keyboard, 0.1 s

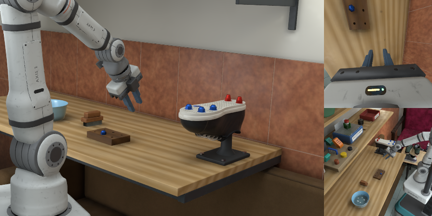R -74 328 1573, 32 81 49, 55 -58 60, 29. Base. Camera 478, 1 21 98, 100 -4 0

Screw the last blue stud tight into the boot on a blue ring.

> a8 f4 w7 k1 q4 l1
